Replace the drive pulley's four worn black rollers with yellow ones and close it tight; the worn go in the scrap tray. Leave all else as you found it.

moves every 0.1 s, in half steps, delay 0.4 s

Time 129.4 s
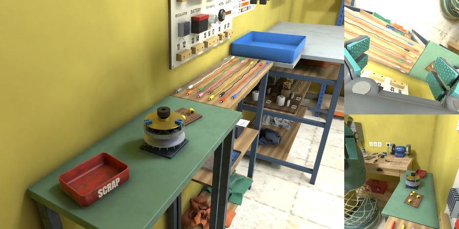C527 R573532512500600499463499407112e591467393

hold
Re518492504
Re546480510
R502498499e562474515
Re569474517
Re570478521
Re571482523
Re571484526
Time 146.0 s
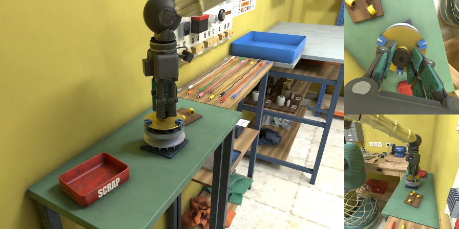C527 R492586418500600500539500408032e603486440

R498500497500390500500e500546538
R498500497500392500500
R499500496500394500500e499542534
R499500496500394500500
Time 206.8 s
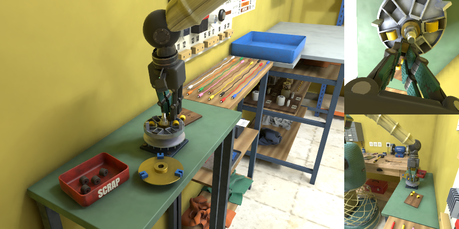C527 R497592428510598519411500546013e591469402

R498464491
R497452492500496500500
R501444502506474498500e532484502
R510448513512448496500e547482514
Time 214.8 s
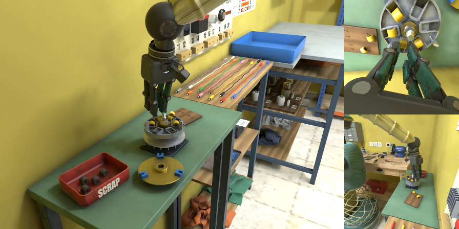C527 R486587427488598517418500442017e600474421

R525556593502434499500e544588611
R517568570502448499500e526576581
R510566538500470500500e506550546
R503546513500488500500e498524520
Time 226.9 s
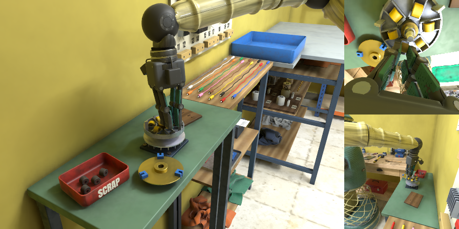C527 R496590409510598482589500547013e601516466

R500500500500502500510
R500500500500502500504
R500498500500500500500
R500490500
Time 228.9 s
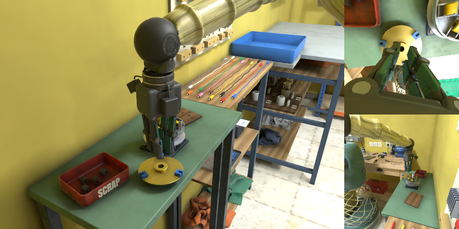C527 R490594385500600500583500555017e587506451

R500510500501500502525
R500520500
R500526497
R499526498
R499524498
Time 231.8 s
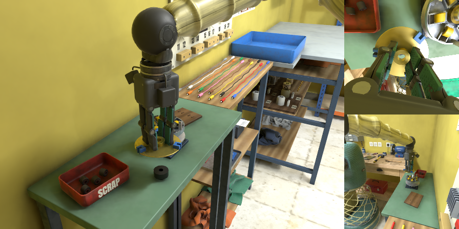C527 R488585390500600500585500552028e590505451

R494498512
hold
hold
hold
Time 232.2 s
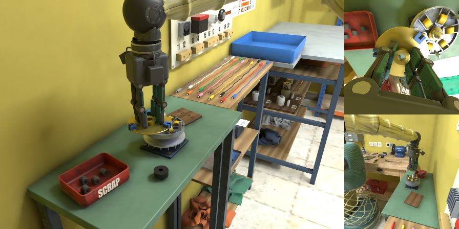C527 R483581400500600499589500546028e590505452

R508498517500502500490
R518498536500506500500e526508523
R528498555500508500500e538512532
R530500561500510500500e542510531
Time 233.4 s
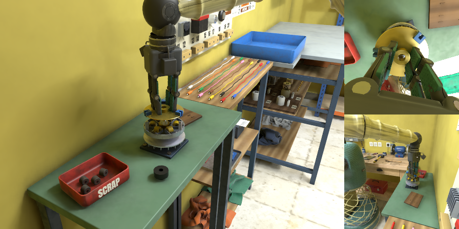C527 R491585418499600500593500537028e603509462

R499504498500498500500
R500502500
R500498500500502500500
R500498500500506500500
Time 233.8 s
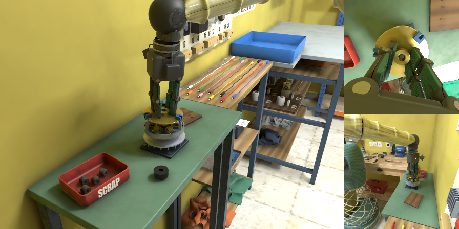C527 R491586418494600503593504537028e605509462

R499498498500502500500
R500498497
R503498498501498502500
R505498496
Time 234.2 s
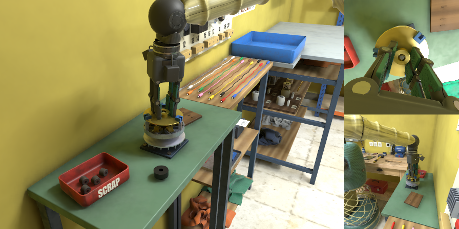C527 R491586419494600504593504536028e605508462

hold
hold
R500494500
R500490500498500497500
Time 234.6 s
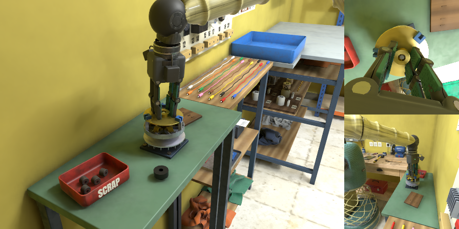C527 R492586418493600504593505537028e605508462

R499492498487500493500
R497498500479498489500
R498504501485498491500
R500506500
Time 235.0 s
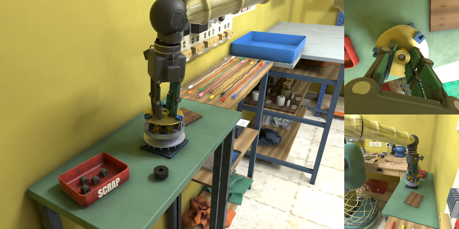C527 R492586418494600504593504537028e605508462

R500502497500498500500
hold
R500500500500502500500
R500500500500506500500
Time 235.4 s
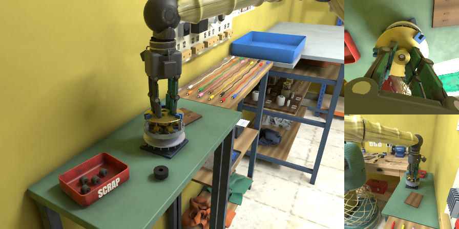C527 R492586418500600493593502537028e604512464

hold
R500498497500498500500e499506506
R500498500
R500500503
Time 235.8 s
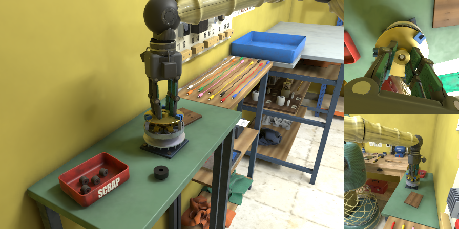C527 R492586418500600493593503536028e604512464

hold
R500498500503500500500
R500500497508500501500
R499504496513500500500
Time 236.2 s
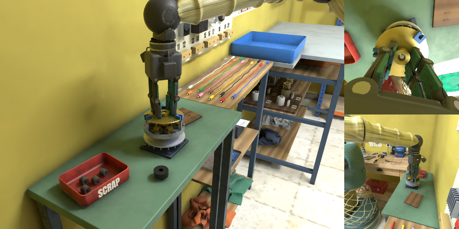C527 R492586419500600493593503537028e603512464

R499502496510498500500
R500500497504496499500
R503498500500502500500
R502498499500508500500
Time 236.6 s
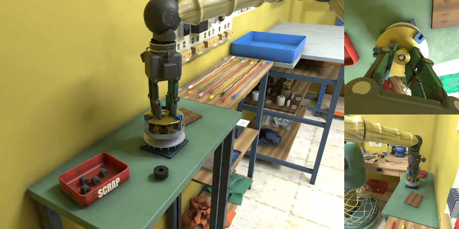C527 R491587418500600498593501537028e602511463

R500498497500504500500
R499500498500496500500
R500500500
hold
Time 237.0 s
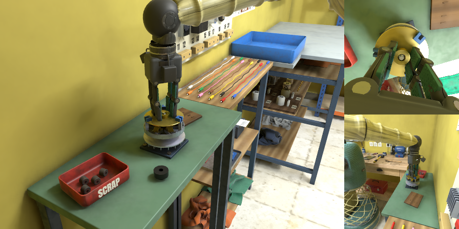C527 R492587418500600500593500536028e602510462

hold
hold
R500502500
R500508500
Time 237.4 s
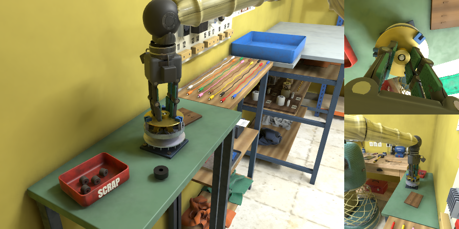C527 R492588418500600500593500537028e602510462

R499510498
R500508497
R502504499
hold
hold
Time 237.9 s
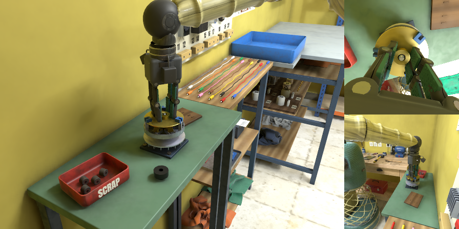C527 R492588418500600500593500537028e602510462

R499502498500500500516
hold
hold
hold
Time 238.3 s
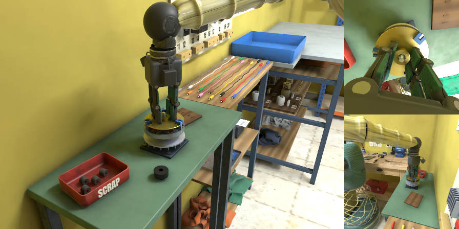C527 R492590418500600500593500537028e602510462

R500496500
R502478499
R501454494500498500500e506488495
R499454460500482500500e493488488
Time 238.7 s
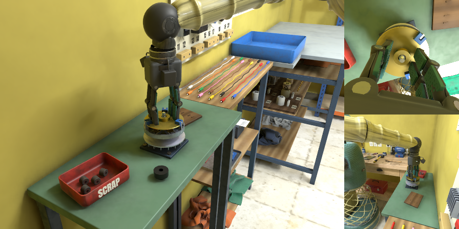C527 R491590418500600500593500537044e602510462

R498474417502460499500e473490478
R496502391502446499500e456494471
R494520385500442500500e449500471
R496546398500450500500e446512476
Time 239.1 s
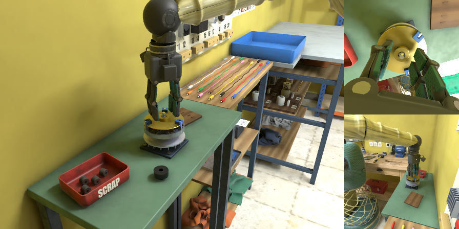C527 R492585418500600500593500538044e603509462

R497572418500460500500e446524484
R499576450500474500500
R500562477498488501500
R501538492
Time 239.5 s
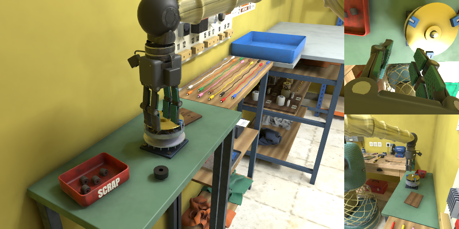C527 R491585394500600501570500572044e591508455

hold
hold
hold
hold
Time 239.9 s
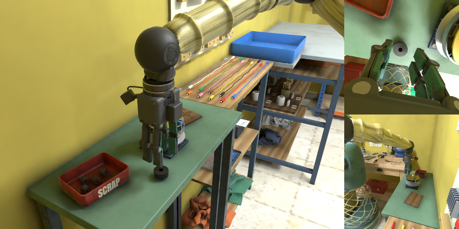C527 R491599385500600501557499582044e585512453

hold
R500520500
R497540500500502500500
R497544500e485520504
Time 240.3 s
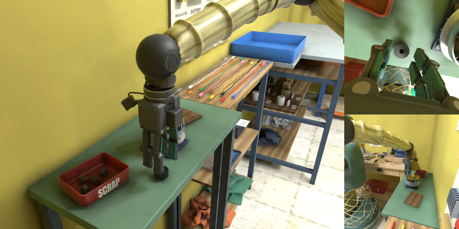C527 R490600385500600500557500582044e585513454

R499534498500502500500
R502518499
R502504499500500500500
hold
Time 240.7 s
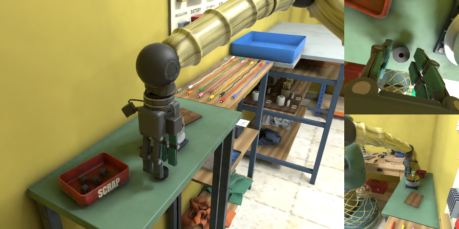C527 R490607385500600500558500582044e583515454

R500500500
hold
hold
R502500499500500500460
R500500500500500500460
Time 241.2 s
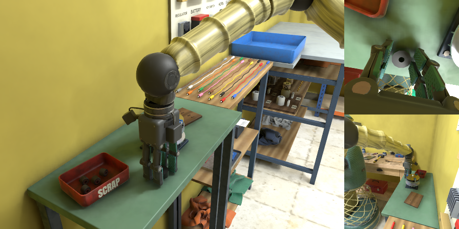C527 R490609385500600500558500581044e582516454

R500498500500500500460
hold
hold
R499500498500500500466
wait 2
R502484499
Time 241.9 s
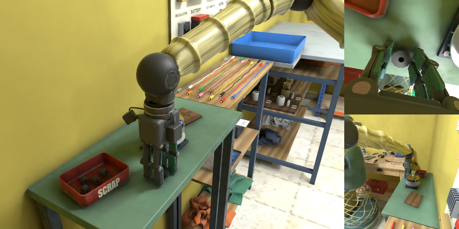C527 R490609385500600500558500581033e582516454

R502458499
R501424507500496500500e523478500
R500396520500488500500e532476505
R502394547502476499500e542484518
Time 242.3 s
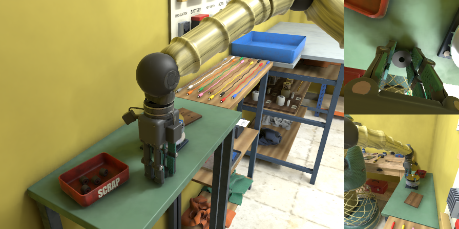C527 R490609385500600500558500581032e583516454

R504410576502460499500e548502531
R504440602500446500500
R503466617500438500500
R504490606502444499500
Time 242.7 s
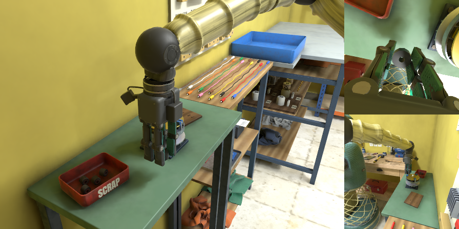C527 R490594387500600500555500584032e587512455

R503510574502460499500e519534531
R501516540502476499500
R500512516
R500502503
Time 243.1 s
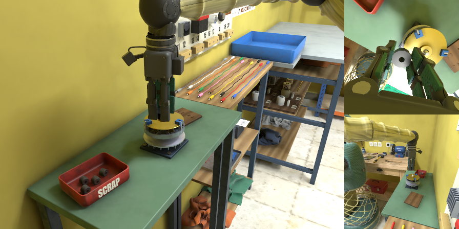C527 R491579411499600499514501599032e600517465

hold
hold
hold
R500508497
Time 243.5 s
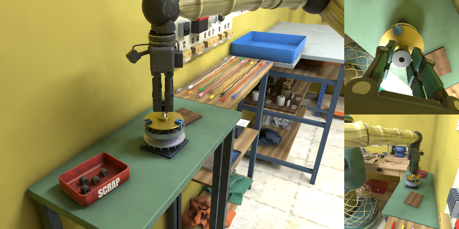C527 R491581418500600499499501600032e601520468

R500514497
R499516498
R500514500501506502500
R500508500501540502500
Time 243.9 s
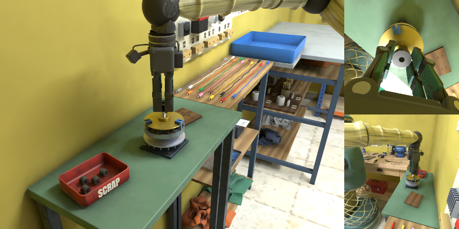C527 R491582418500600500499500600032e601520468

R500502500500578500500e500482490
R500502500500598500500
R502502499500602500500e503472485
R502502499500602500500
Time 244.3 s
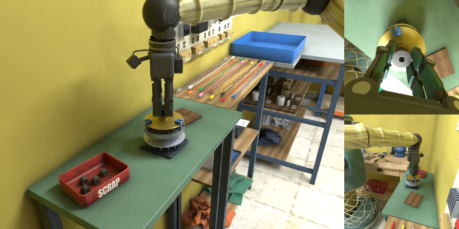C527 R491585418500600500505500600032e601521468

R502502499499606498500
R502502499499608498500e504468479
R502502499498606501500
R500502497498606501500e503466478
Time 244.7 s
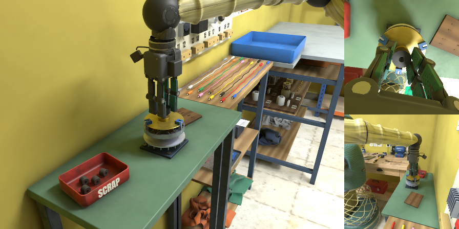C527 R491585418500600500577500564032e602513464

R500502497498608501500
R500502497498606501500e503462472
R500502497500606500500
R500502497500608500500e502458463
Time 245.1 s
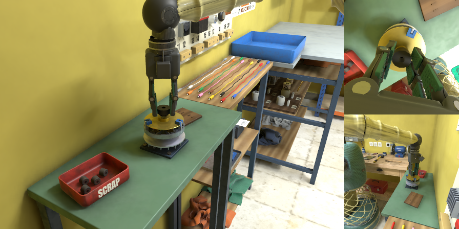C527 R491585419500600500599500487032e603506459

R499502496500608500500
R499502496498610501500e498454456
R498502497500610500500
R498502497500612500500e495454445
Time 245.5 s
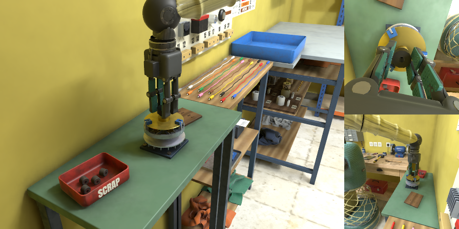C527 R492585419500600500566500425032e603499454

R498502497500614500500
R499502498498614501500e494452434
R499502498498616501500
R497500500500618500500e487454421
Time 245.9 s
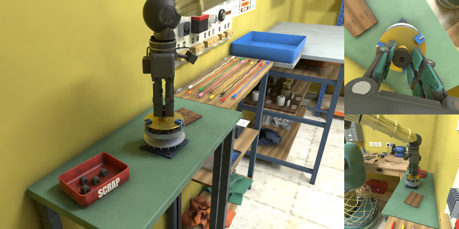C527 R492585419500600500488500401032e603489444

R497500500500618500500
R497500500500616500500e482460412
R497500500500618500500
R498500501501616502500e477470403
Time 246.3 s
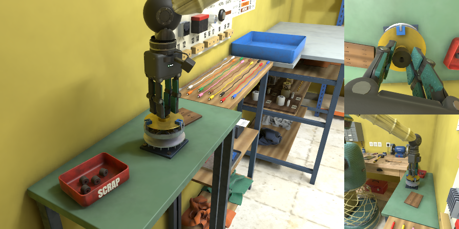C527 R492585418500600500410500457032e600476425

R500500500501616502500
R500500500500616500500e471480398
R500500500502582499500
R500500500503532500500
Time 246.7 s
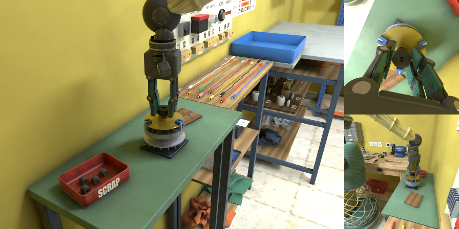C527 R492585418500600500410500543032e596468405

hold
hold
R500500500502468499511
R500500500502432499500e520508561
